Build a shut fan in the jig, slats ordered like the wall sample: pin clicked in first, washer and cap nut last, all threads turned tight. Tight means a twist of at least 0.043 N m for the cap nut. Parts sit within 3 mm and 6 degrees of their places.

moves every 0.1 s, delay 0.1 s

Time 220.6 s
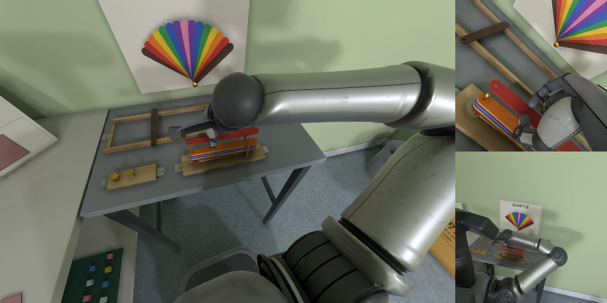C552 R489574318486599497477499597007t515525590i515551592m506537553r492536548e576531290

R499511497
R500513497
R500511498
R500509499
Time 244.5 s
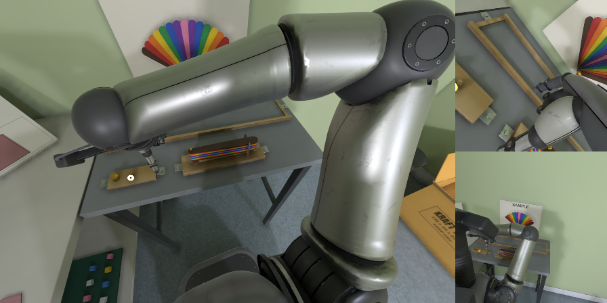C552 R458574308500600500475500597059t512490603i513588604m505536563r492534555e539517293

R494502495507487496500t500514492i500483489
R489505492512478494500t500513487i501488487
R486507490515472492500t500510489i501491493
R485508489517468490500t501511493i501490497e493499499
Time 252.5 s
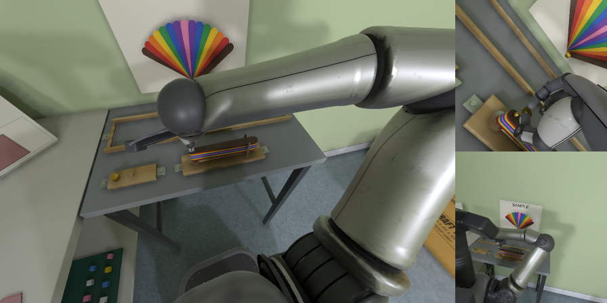C552 R477576315498600498475502597004t514527591i515549592m505537556r492535550e559520291

R499506499499500501500
R499504499
R499504500
R499504500
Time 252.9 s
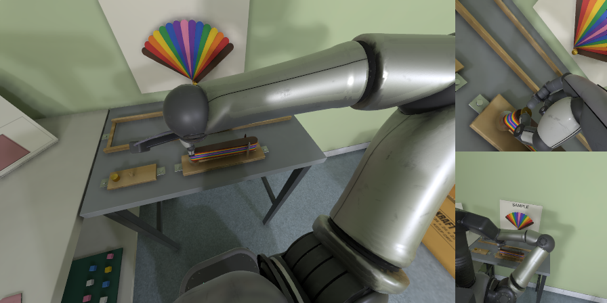C552 R476578314495600495475504597004t514527591i515549592m505537556r492535550e560521292

hold
Ri501497498m500500499
Rt500503499i500498499
Rt500501500i500501501m500500506r500499506
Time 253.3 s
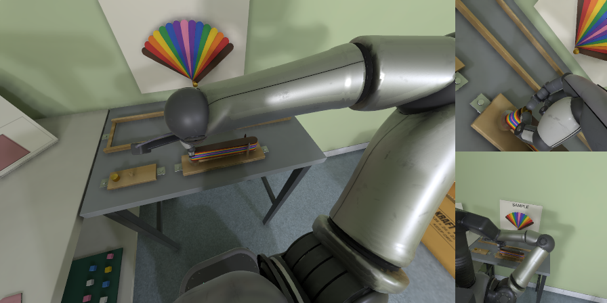C552 R476579315495600495475504597000t514529590i516546590m505537556r492535550e559521292

Rt500502500i499502501m500500505r500499505
Rm500500505r500499504
hold
Rr500500501
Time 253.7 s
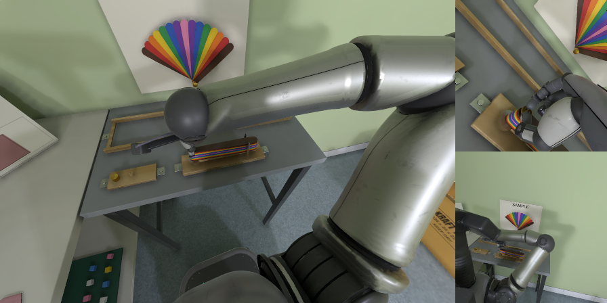C552 R476579315495600495475504597000t514529591i515548591m506536561r492534555e559521292

hold
hold
hold
hold
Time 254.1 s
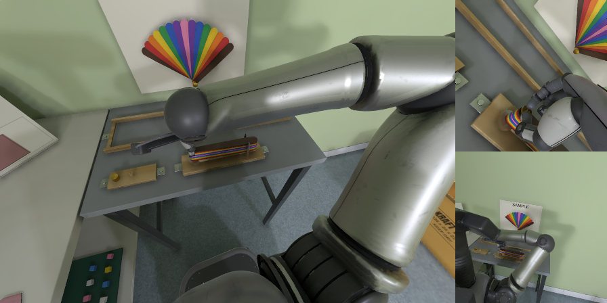C552 R476579315495600495475504597000t514529591i515548591m506536562r492534556e559521292

hold
hold
hold
hold
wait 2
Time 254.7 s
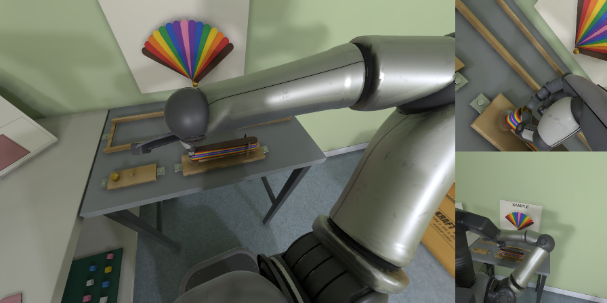C552 R476579315495600495475504597000t514530591i515548591m506536562r492534556e559521292

hold
hold
hold
hold
hold
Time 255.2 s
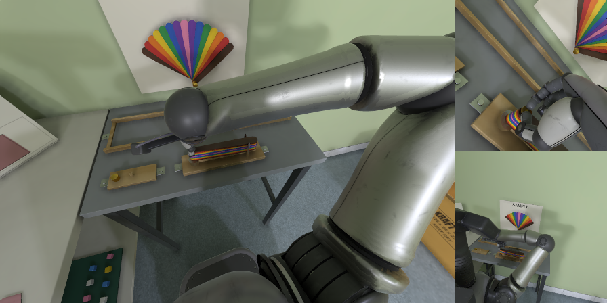C552 R476579315495600495475504597000t514530591i515548591m506536562r492534556e559521292

hold
hold
hold
hold
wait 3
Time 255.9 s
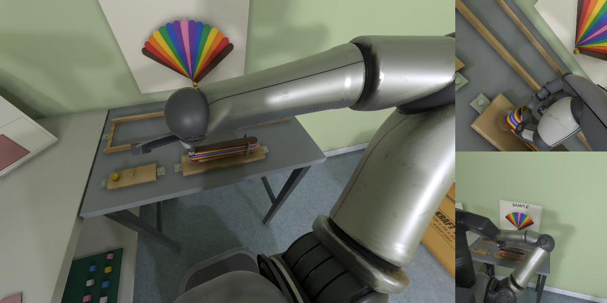C552 R476579315495600495475504597000t514530591i515548591m506536562r492534556e559521292

hold
hold
hold
hold
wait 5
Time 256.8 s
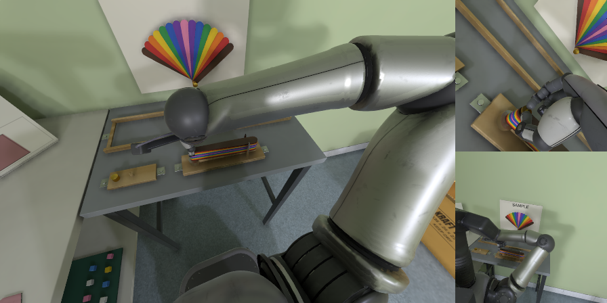C552 R476579315495600495475504597000t514530591i515548591m506536562r492534556e559521292

hold
hold
hold
hold
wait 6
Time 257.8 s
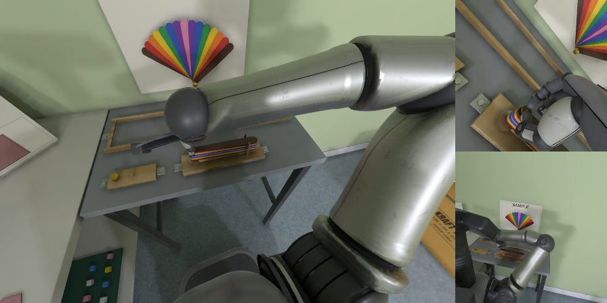C552 R476579315495600495475504597000t514530591i515548591m506536562r492534556e559521292

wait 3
R499499500t500493500i499508500
R499497500t500491500i499510500
R499495499
R499492499
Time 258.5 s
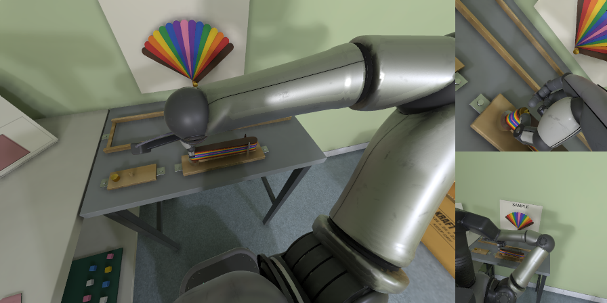C552 R476579315495600495475504597008t514525591i515555591m506536562r492534556e559521292

R498486499501498500500
R495481498501494499500
R488478496503486498500
R483478495504480497500
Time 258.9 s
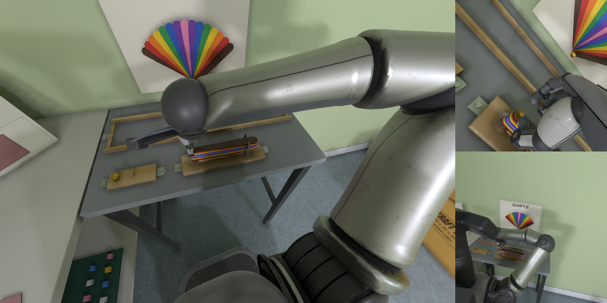C552 R476574314496600495471503596014t514521591i514558592m506536562r492534556e560520291

R483484495504481497500
R488490496504486497500
R493496497502492498500
hold
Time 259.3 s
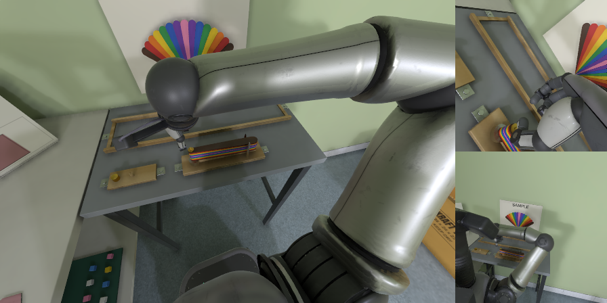C552 R471569313500600499454501589014t514521591i514558592m506536562r492534556e558519291

hold
hold
hold
Rt500498503i500503505m499500504
Rt500490511i500513512m499504520
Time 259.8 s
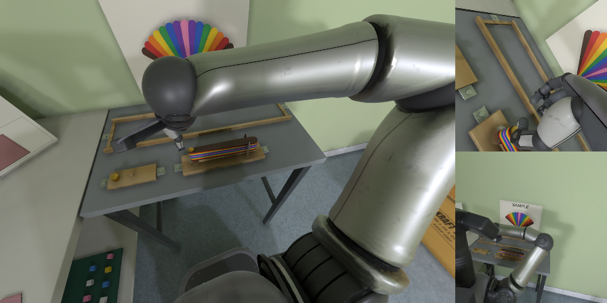C552 R470569313501600500451500587015t514520591i514559593m505536563r492534556e558519291

Rt501478513i503523512m499524537
Rt501474509i504524507m499544536
Rt499480502i504514501m499543521
Rt498490499i504507499m502531506
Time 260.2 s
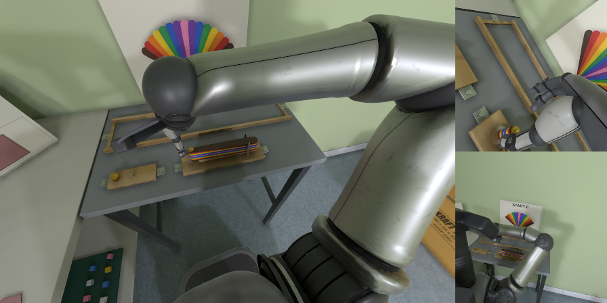C552 R470569313500600500451500587067t515497605i517585605m503567603r492534556e558519291

Rt498495499m502516500
hold
hold
R488500497500494500500t500505501i500495500m500494500e493502506
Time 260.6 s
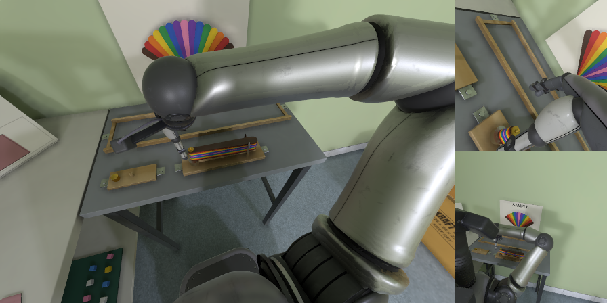C552 R470569313500600500451500587081t513489603i520588605m505590605r492534556e558519291

R474502493500486500500t500512501i500488500m500488500e484502510
R454507487500476500500t500515501i500489500m500488500e470503516
R440513483500469500500t500513500i500493499m500488500e459506520
R431518480500465501500t499512500i500491499m500488500e450511523
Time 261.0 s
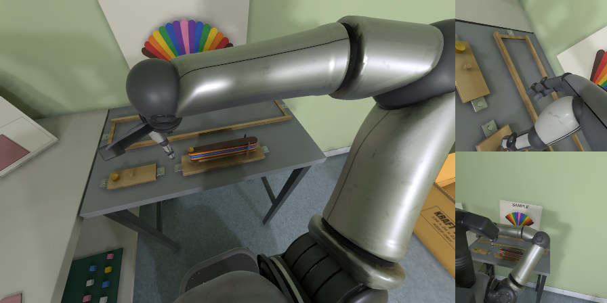C552 R458571309501600500432501573059t513504605i520575605m505576605r492534556e549520296

R430521480500464501500t499513500i500489500m500488500e447516524
R434523481500465501500t500512500i500488500m500488500e447520522
R441523483500469501500t500502500i500499500m500499500e451523519
R455522487500477501500t501505499i500498499m500498499r500500498e462521514
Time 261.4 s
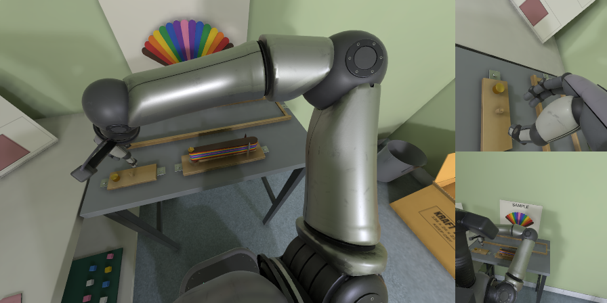C552 R438578303501600500410501544034t512516605i520564605m505563605r492534556e535524302

R470518491500485501500t500499500i500498500m500499500r500500499e474517510
R485511495500492501500t500503500i500496500m500496500
Ri500498500m500498500r500500501
hold
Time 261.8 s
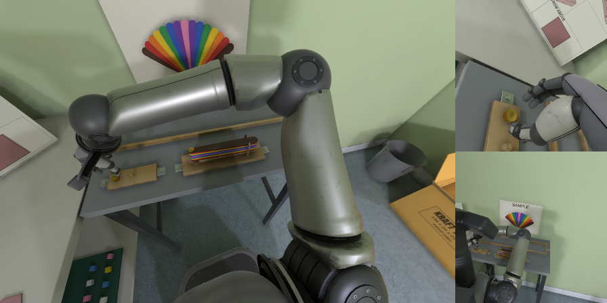C552 R428583301500600500404500527031t513518604i520562605m505562605r492534555e525530305

Rt500505499i500498500m500498500r500500499
Rt500501500i500499500m500499500r500500501
Rt500505499i500498500m500498500r500500499
Rt500498500i500499500m500499500r500500501
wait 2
R500500500
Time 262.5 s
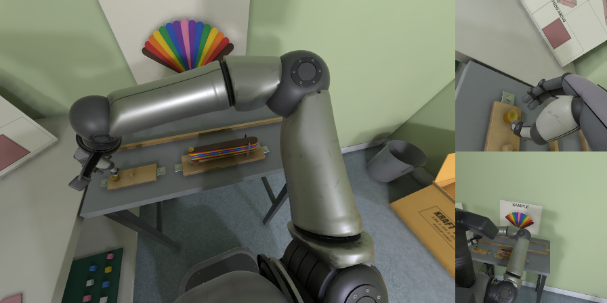C552 R428583301500600500404500527027t513520604i520559605m505559605r492534556e524531306

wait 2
R500507499
R500513499
R500517499
R500515499
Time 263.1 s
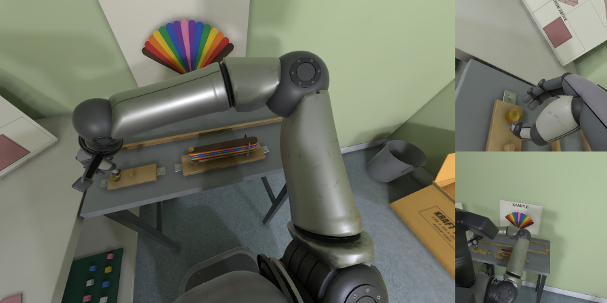C552 R428585301500600500404500527027t513519604i520559605m505559605r492534556e524531306

R500511499
R500506499t500503500i500497500m500497500
R500504500t500508500i500492500m500493500
Rt500504500i500499500m500499500r500500499
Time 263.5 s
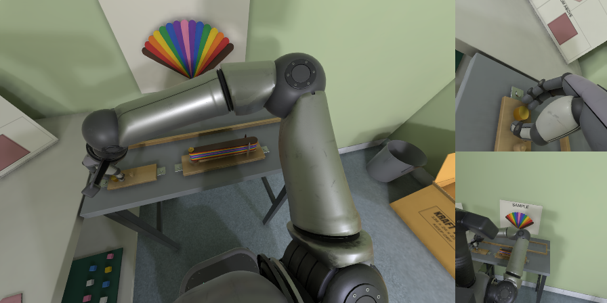C552 R428590300500600500404500527026t513520604i520559605m505558605r492534556e524532306

Rt500501500i500498500m500498500r500500499
Rt500502500i500496500m500496500r500501500
Ri500496500m500496500r500500501
Rt500503500i500495500m500496500
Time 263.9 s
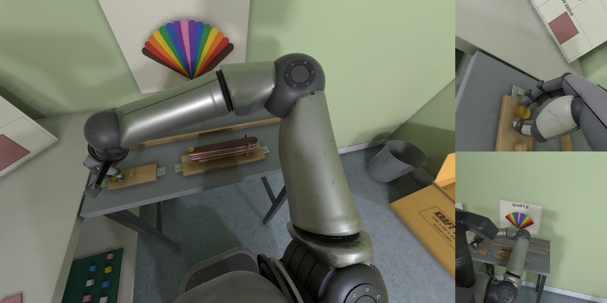C552 R428590301500600500404500527017t513524604i520554605m505554605r492534555e523532306

Rt500499500i500499500m500499500
Rt500504499i499498499m500498499r500500499
R499500499t501508498i499497499m500497499r500500497
Rm500498499
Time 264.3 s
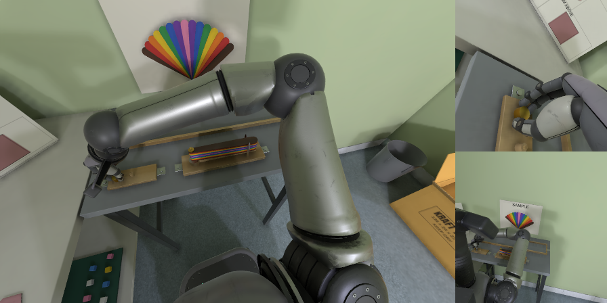C552 R428590301500600500404500527013t513525604i520551605m505551605r492534555e523532306

Rt501508498i500496499m500497499r500500497
Rm500496499
Rr500500498
Rr500500498
hold
R501498499500499500500i499496499r500500498
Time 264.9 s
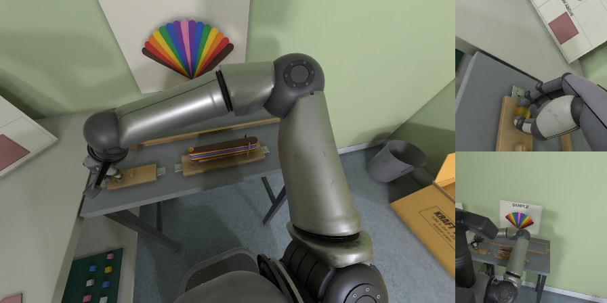C552 R428590301500600500404500527012t513527604i520551605m506551605r492534550e523532306

R504489500500494500500
R510479502500488500500
R520472505500476500500r500501498e526518515
R529471508500465500500e531529520
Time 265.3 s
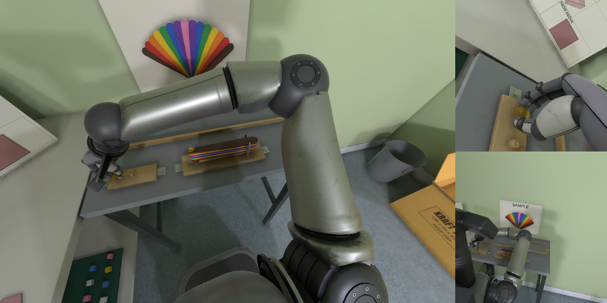C552 R431585301500600500401500514012t513526604i520551605m506551605r492534549e528534309

R535475510500457500500e529537522
R537479511500454500500e522536518
R538483510500452500500r500501499e514532514
R538485510500452500500e507526510
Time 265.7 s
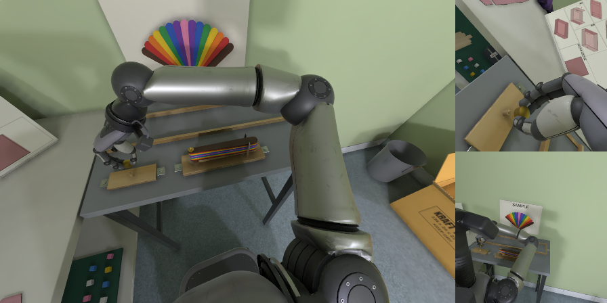C552 R441578304500600500405500470012t513526604i520551605m506551605r492535547e535543314

R538487509500452500500e501520507
R538489510500452499500e495516505
R537490510500452499500e490513504
R537491510500452499500
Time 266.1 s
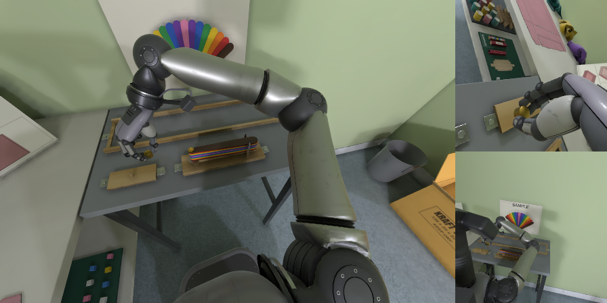C552 R456573309500600500442500419012t513526604i520551605m506551605r492536547e536552317

R537492509500452499500
R537494509500453499500e493494498
R535495509500455499500e496484495
R532497508500460499500e500478493
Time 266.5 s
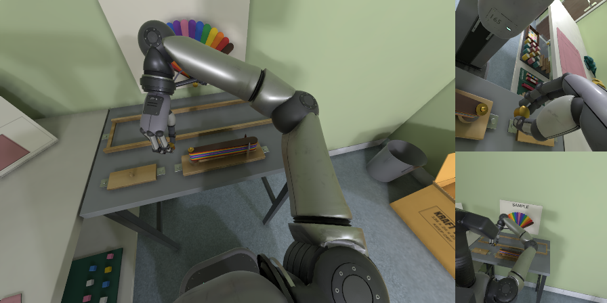C552 R469571312499600500493500400012t513526604i520551605m506551605r492536547e534551317

R525498506500469499500e502476492
R517500504500478499500e503477491
R509500502e502483493
hold
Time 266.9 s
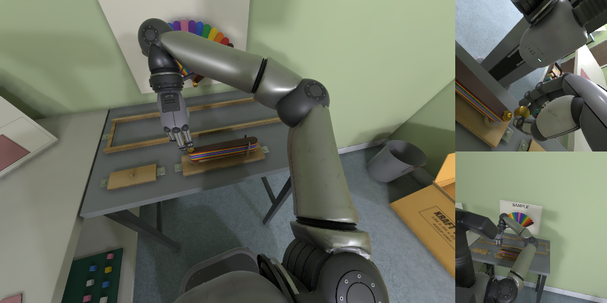C552 R476571315500600500524500403012t513526604i520551605m506551605r492536547e535544314

hold
R500500499501499500500
hold
hold
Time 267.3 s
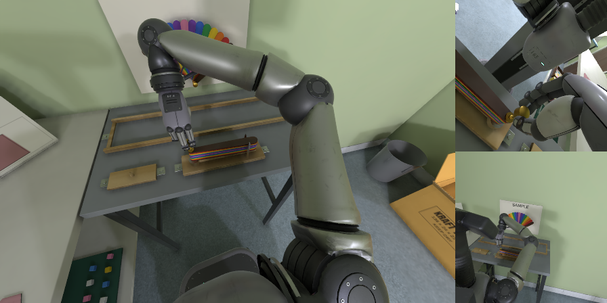C552 R477571315500600500525500403012t513526604i520551605m506551605r492536547e535543314

hold
hold
R499499499
R498499498
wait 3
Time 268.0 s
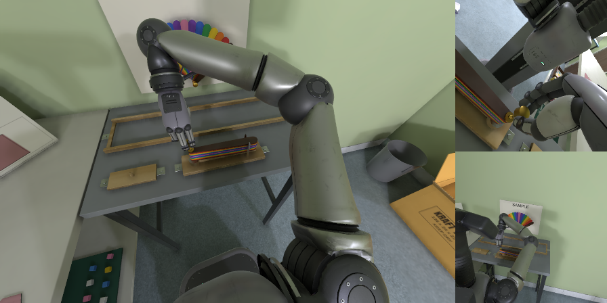C552 R476571314500600500525500403012t513526604i520551605m506551605r492536547e535543314

R500500499
hold
R500500499499500499500
R499503501495500497500e494493497
R498506503492500495500e489486493
R498507503e490487493
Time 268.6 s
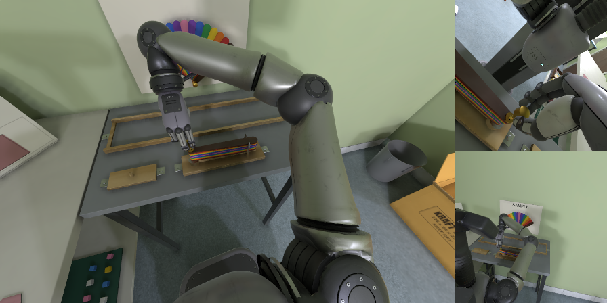C552 R476572315503600496525495403012t513526604i520551605m506551605r492536547e533541313

R499507501e495493496
R500505499
R500504499
R500503499500500500500
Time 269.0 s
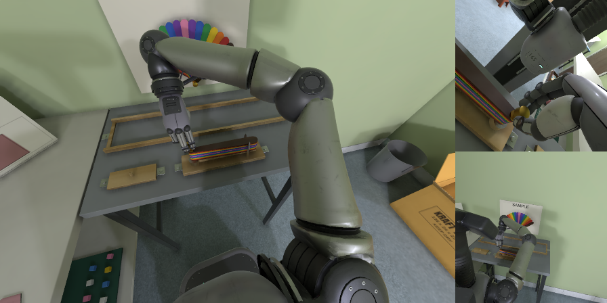C552 R476574315504600493525492404012t513526604i520551605m506551605r492536547e532539312

hold
R500502499
hold
hold
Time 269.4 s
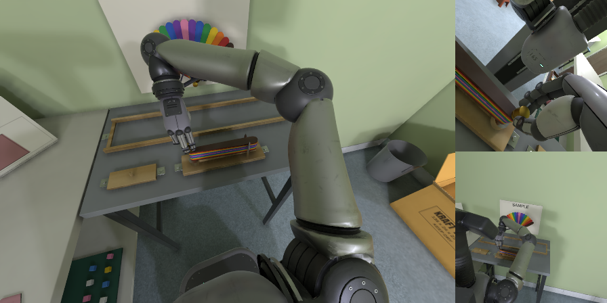C552 R476575315504600493525492404012t513526604i520551605m506551605r492536547e532540312

R500500499500504500500
R500500499501523498500
R500500499503544497500
R501500499504560496500
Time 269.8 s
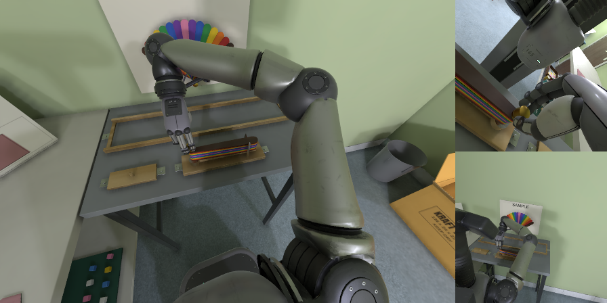C552 R476575315505600493511493401012t513527604i520551605m506551605r492536547e534539312

R501500499504566496500
R501500499503568497500
R501500499503568497500
R501500498503569497500e551484469
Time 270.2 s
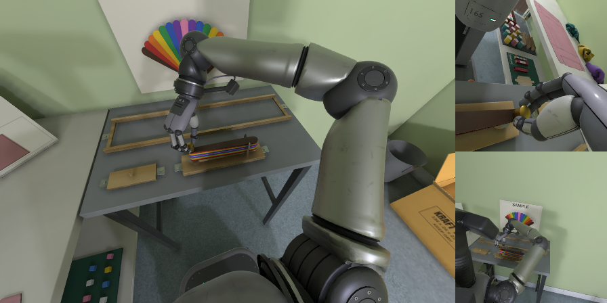C552 R476575315504600494438498421012t513527604i520551605m506551605r492536547e551535308

R501500498504569497500
R500500497504568498500
R500500497504567498500
R500500497503561499500
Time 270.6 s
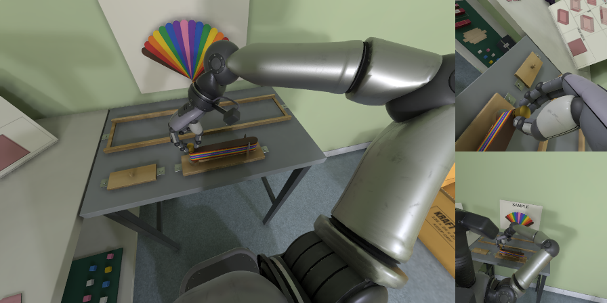C552 R477576315504600495400504491012t512527604i520551605m506551605r492536547e565528296

R500500498503554499500e488459448
R500500499502550498500e488473465
R500500499502550498500e488484481
R500500499502551499500e484488489
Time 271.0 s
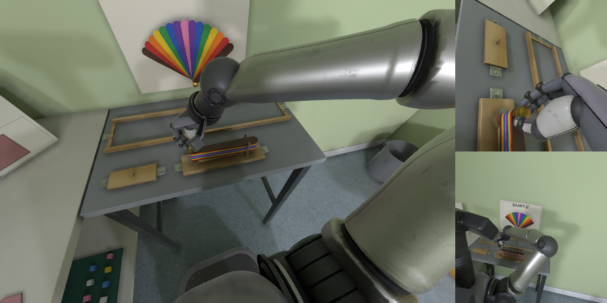C552 R477576314503600496416505554012t512527604i520551605m506551605r492536547e564514279

R499500499503555499500e474485490
R499500499503561499500e461482490
R498500499503566499500e453486499
R498500499503568499500e450494512
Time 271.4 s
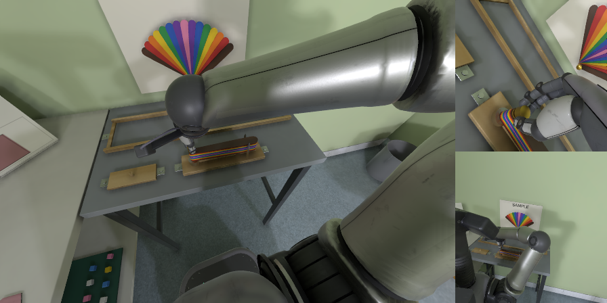C552 R477576314503600497477504597012t512527604i520551605m506551605r492536547e552508275

R498500500503569499500e450503525
R499500500502569500500e451509530
R499500499502569499500e450509520
R499501499502568499500
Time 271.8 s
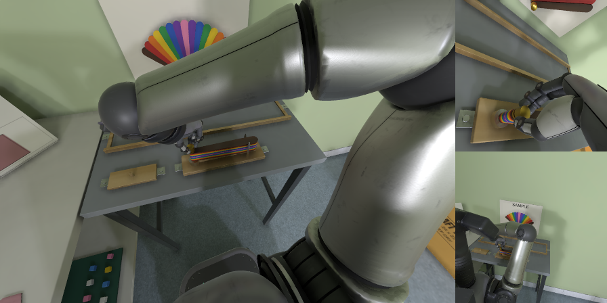C552 R477576314501600498547502588012t512527604i520551605m506551605r492536547e539509281

R499500499502568499500
R499500499502568499500
R500500499502568499500t502507499m499496498e456504489
R500501499501568500500e459505487
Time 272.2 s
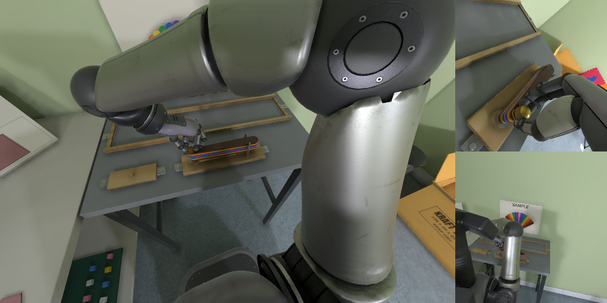C552 R477576314500600499596500526011t512527604i520551605m506551605r492536547e523511282

R500500499502556500500
R499499499501534501500e482504493
hold
hold
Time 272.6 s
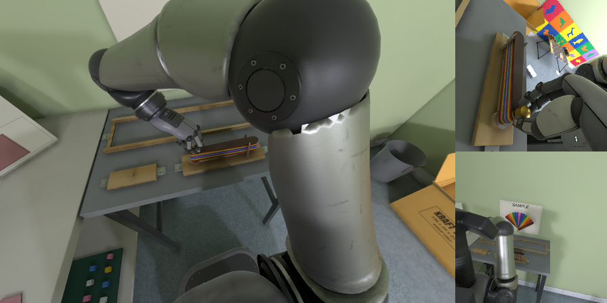C552 R477576314500600500595500468011t513527605i520551605m505550605r492536547e512512278

R500500500500500500500
R500500500
Rt500504499i499498499m500498499
Rt501500500i500501500m500499500
Rt500498500i500502500m500502500
Rt500497500i500503500m500503500
Rt500496500i500504500m500504500
Rt500496500i500505500m500505500r500499502
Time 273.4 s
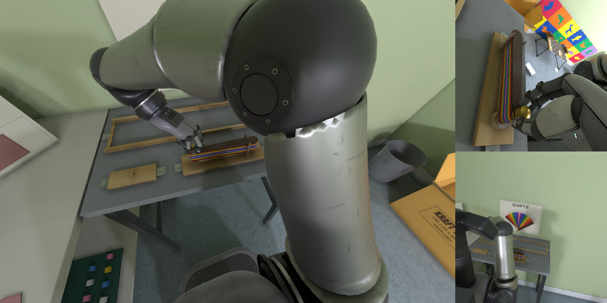C552 R477576314500600500594500467015t513525605i520553605m505552605r492536547e511512278

Rr500499504
Rr500498505
Rm501501500r500499505
Rr500500505
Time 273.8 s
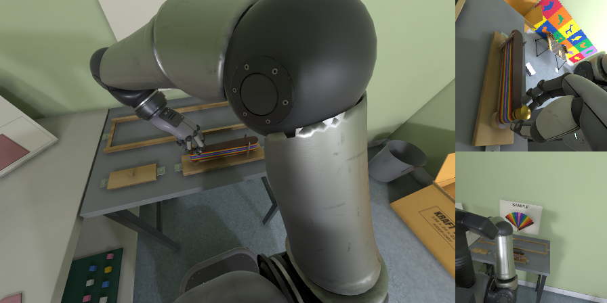C552 R477576314500600500594500467024t513521605i520558605m505557605r492534550e511512278

R500499499500488500500
R500500499500467500500m500501500r500500502
R500499499500447500500e518487488
R500499498500436500500
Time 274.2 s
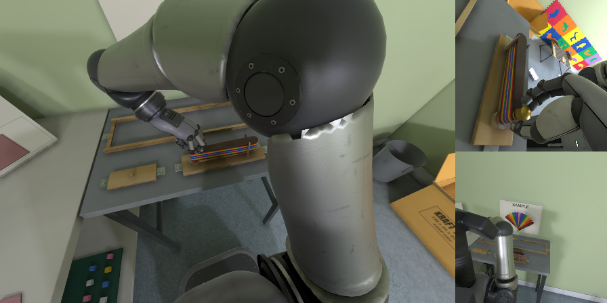C552 R477576314500600500599500488024t513521605i520558605m505557605r492534555e513510275

R500499499500433500500e541488500
R500500499500432500500e554496517
R500499499500432500500e564506532
R500499500500432500500e566514535
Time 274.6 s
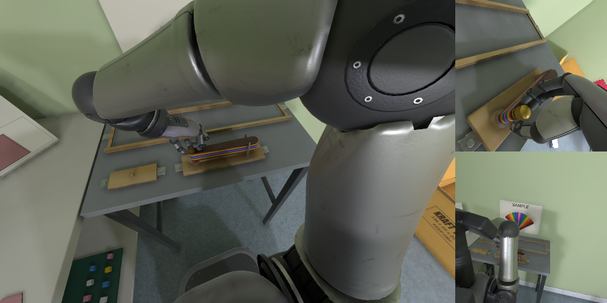C552 R477576314500600499584500555025t513521605i520558605m505558605r492534555e524508276

R500499500501433501500e567522535
R499499500501433501500
R500499500500433501500e565532524
R500499500500433500500
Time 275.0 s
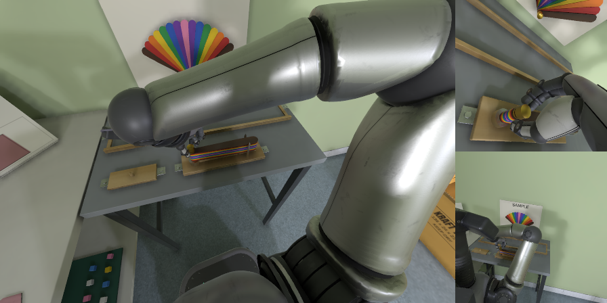C552 R477576313500600500518500598025t513521605i520558605m505558605r492534555e547514288

R500499500500433500500
R500499500501433500500
R500500501501433500500
R500500501501432500500
